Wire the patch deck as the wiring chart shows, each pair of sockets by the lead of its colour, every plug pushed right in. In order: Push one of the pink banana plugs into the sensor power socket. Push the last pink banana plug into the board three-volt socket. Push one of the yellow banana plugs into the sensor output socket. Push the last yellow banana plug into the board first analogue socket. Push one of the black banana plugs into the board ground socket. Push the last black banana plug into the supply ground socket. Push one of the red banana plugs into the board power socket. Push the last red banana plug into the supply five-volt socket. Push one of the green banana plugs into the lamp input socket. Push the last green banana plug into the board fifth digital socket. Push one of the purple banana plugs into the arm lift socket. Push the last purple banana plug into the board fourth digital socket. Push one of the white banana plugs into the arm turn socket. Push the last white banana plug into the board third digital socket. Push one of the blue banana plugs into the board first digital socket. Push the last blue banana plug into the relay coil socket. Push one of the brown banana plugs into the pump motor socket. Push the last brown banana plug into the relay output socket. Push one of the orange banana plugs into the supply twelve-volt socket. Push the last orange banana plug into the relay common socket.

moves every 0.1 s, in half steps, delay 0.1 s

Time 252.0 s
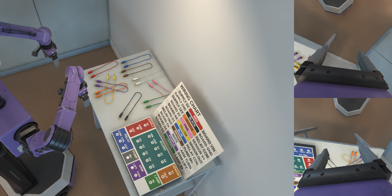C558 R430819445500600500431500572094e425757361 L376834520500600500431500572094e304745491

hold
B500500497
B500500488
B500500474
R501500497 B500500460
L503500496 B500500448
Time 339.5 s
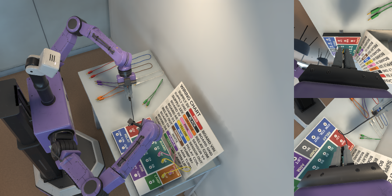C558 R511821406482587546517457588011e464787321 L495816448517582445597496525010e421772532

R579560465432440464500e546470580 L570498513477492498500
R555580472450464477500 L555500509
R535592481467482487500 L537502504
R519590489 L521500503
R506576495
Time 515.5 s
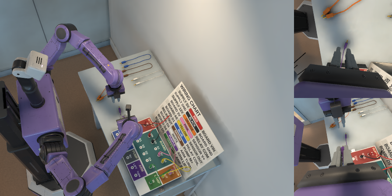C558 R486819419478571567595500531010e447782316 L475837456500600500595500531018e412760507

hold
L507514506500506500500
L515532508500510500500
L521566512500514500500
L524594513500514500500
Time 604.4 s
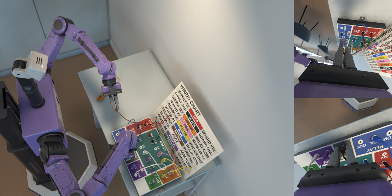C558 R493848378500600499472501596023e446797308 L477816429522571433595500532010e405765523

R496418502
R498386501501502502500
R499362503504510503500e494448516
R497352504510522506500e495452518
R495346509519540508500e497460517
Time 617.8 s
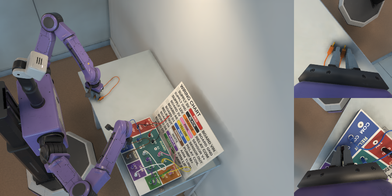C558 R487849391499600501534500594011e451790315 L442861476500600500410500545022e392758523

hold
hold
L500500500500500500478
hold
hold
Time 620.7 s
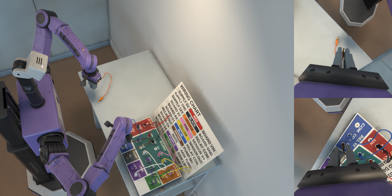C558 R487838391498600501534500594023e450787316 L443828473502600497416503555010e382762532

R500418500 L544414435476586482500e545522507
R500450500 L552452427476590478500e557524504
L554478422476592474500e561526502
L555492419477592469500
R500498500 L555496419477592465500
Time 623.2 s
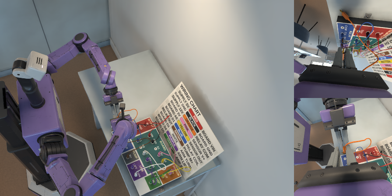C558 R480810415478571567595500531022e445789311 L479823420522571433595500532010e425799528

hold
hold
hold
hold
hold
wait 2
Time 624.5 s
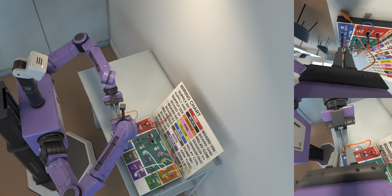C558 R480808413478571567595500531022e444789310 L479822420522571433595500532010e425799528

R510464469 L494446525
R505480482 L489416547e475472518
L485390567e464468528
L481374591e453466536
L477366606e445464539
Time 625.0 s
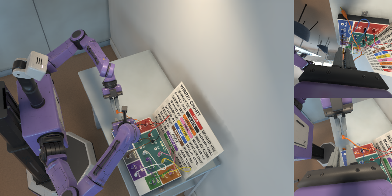C558 R482801407478571567595500531023e443789309 L478811426523571433595500532010e421795531

L473362617e442464536
L471360622e444464531
L472358624e447462523
L472358624e453458513
L472358624e460454504
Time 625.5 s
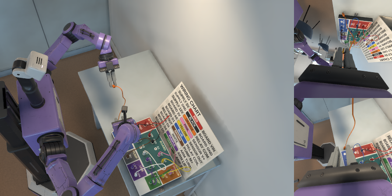C558 R482801407478571567595500531023e443789309 L473784448523571433595500532010e410787537

L472360624
L471362622
L473366617
L476380604
L480398589
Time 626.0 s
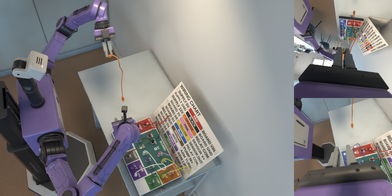C558 R482801407478571567595500531023e443789309 L468757473522571433595500532010e403777537

R500500500 L487428566
L490454545
L496476524
hold
hold
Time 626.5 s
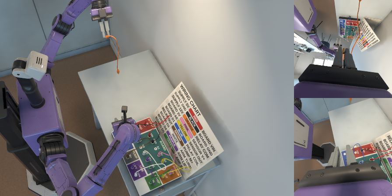C558 R482801407478571567595500531023e443789309 L465742486522571433595500532010e401769531

hold
hold
hold
hold
hold
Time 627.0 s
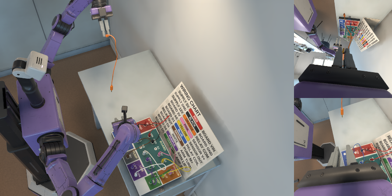C558 R482801407478571567595500531023e443789309 L465742486522571433595500532010e401769530

hold
hold
hold
hold
hold
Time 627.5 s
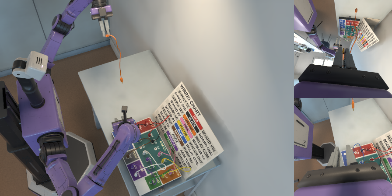C558 R482801407478571567595500531023e443789309 L465742486522571433595500532010e401769530

hold
hold
hold
hold
hold
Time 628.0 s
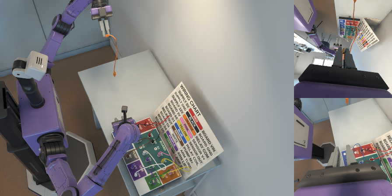C558 R482801407478571567595500531023e443789309 L465742486522571433595500532010e401769530

hold
hold
hold
hold
hold
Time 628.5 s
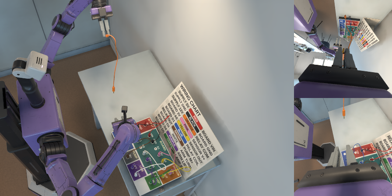C558 R482801407478571567595500531023e443789309 L465742486522571433595500532010e401769530

hold
hold
hold
hold
hold
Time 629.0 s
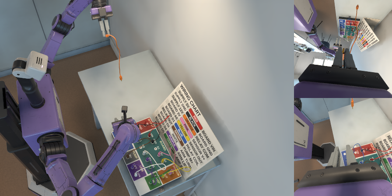C558 R482801407478571567595500531023e443789309 L465742486522571433595500532010e401769530

hold
hold
hold
hold
hold
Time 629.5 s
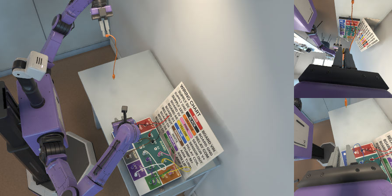C558 R482801407478571567595500531023e443789309 L465742486522571433595500532010e401769530

hold
hold
hold
hold
hold
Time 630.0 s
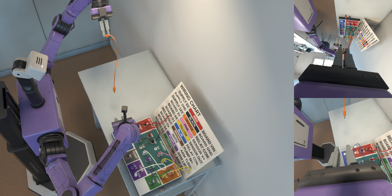C558 R482801407478571567595500531023e443789309 L465742486522571433595500532010e401769530

hold
hold
hold
hold
hold
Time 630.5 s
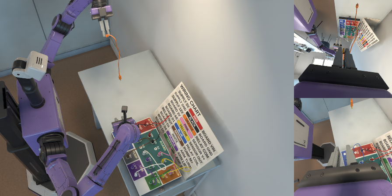C558 R482801407478571567595500531023e443789309 L465742486522571433595500532010e401769530

hold
hold
hold
hold
hold
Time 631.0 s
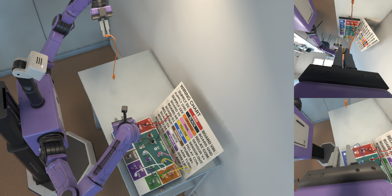C558 R482801407478571567595500531023e443789309 L465742486522571433595500532010e401769530

hold
hold
hold
hold
hold
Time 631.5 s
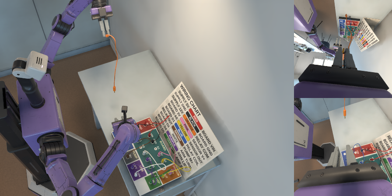C558 R482801407478571567595500531023e443789309 L465742486522571433595500532010e401769530

hold
hold
hold
hold
hold
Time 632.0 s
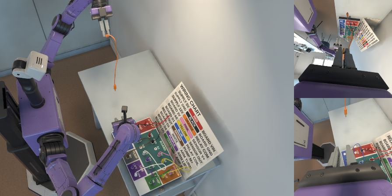C558 R482801407478571567595500531023e443789309 L465742486522571433595500532010e401769530

hold
hold
hold
hold
hold
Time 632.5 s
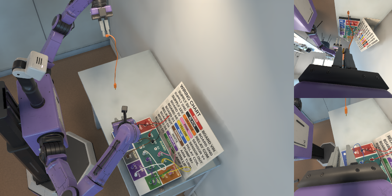C558 R482801407478571567595500531023e443789309 L465742486522571433595500532010e401769530

hold
hold
hold
hold
hold
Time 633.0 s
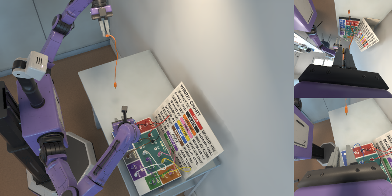C558 R482801407478571567595500531023e443789309 L465742486522571433595500532010e401769530

hold
hold
L493502499
L486510498e495516518
L469528495
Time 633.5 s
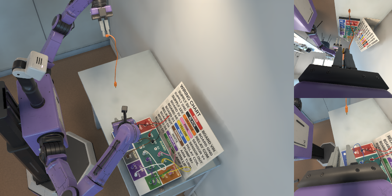C558 R482801407478571567595500531023e443789309 L465742486522571433595500532010e401769531

L455552493
L442580485
L437606479
L448624460e449582570
L468636442e464578555
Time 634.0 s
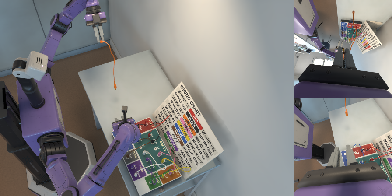C558 R482801407478571567595500531023e443789309 L457753484523571433595500532010e394778542

L494640417e489566534
L517640395e511554519
L530640382500502500500
L539638376
L540640375
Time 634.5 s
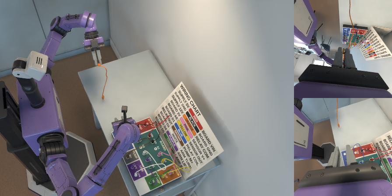C558 R482801407478571567595500531023e443789309 L455779468522571433595500532010e392791549

L541636372e569526477
L541626372e579524467
L541610372e587518455
R496502502 L541590372e587508446
R488508508 L540576375e586502435
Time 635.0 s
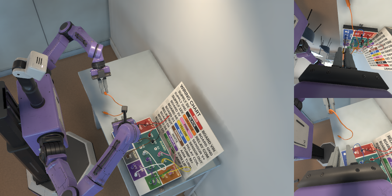C558 R482801407478571567595500531023e443789309 L463805443522571433595500531010e406795544

R470522521 L537570385e579504434
R454538533 L532570403e568510442
R443546538 L522558430
R445544537 L514542456
R459530526 L508524479
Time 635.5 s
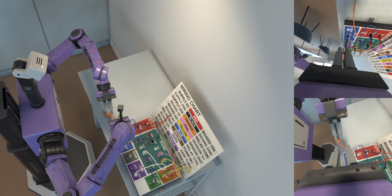C558 R477806411478571567595500532023e442791308 L470820422522571433595500531010e420797532

R476516516
L501504497
hold
hold
hold
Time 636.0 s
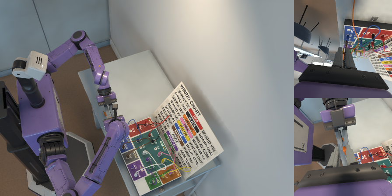C558 R472810414478571567595500531023e442792308 L471823419522571433595500531010e422797530

R500500500500500500526
hold
hold
hold
R500506500
R500514500
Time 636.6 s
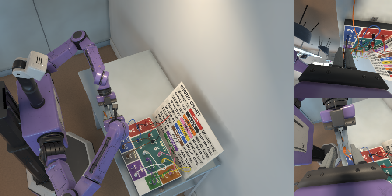C558 R472810414478571567595500531049e442792308 L471823419522571433595500531010e422797530

R499530503
R498546505
R498550510
R499542512
R498526510
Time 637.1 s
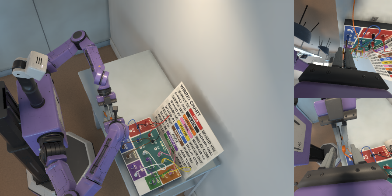C558 R471817415478571567595500532049e442794307 L471823419522571433595500531010e422797530

R498514505
R499506503502500499460
R498502501502500499460
R500500500500500500469
hold
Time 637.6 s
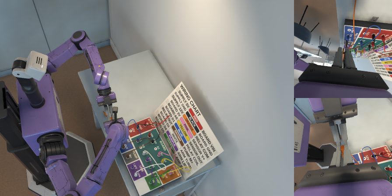C558 R471820416478571567595500531011e443794307 L471823419522571433595500531010e422797530

hold
hold
L501500502500500500514
L500500500500500500508
L500500500
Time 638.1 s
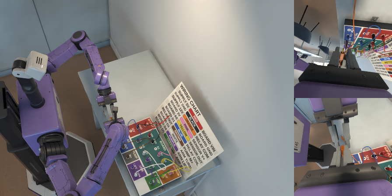C558 R471820416478571567595500531011e443794307 L471823419522571433595500531024e422797530

hold
L498498505
L495494513
L489488534505500502500
L483484557512500503500
L474486576528500509500e467468520
